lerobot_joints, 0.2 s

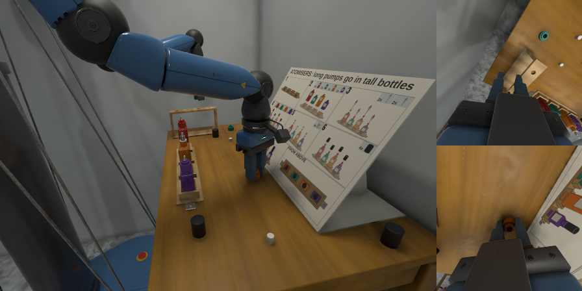R joints -15 18 57 0 -75 -105, 511 -98 19, 0 0 -100, 86 51 0, 26. L joints 23 2 103 0 -105 0, 416 357 151, 0 0 -100, 39 -92 0, 26. Torso joints 783. Base. Camera 341 -562 315, 14 91 -40, 98 -18 -5
{"right_j1.pos": -15.4, "right_j2.pos": 18.4, "right_j3.pos": 56.6, "right_j4.pos": -0.2, "right_j5.pos": -75.1, "right_j6.pos": -105.1, "right_grip.pos": 28, "left_j1.pos": 22.9, "left_j2.pos": 1.6, "left_j3.pos": 103.0, "left_j4.pos": 0.2, "left_j5.pos": -104.5, "left_j6.pos": 0.1, "left_grip.pos": 27, "t1.pos": 783.3, "forward.pos": 0.0, "left.pos": 0.0, "turn_left.pos": 0.0}

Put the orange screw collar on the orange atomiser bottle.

{"right_j1.pos": -15.9, "right_j2.pos": 15.2, "right_j3.pos": 66.6, "right_j4.pos": -0.2, "right_j5.pos": -81.8, "right_j6.pos": -109.6, "right_grip.pos": 1, "left_j1.pos": 22.9, "left_j2.pos": 1.5, "left_j3.pos": 103.1, "left_j4.pos": 0.2, "left_j5.pos": -104.5, "left_j6.pos": 0.0, "left_grip.pos": 27, "t1.pos": 783.3, "forward.pos": 0.2, "left.pos": 0.1, "turn_left.pos": 0.0}
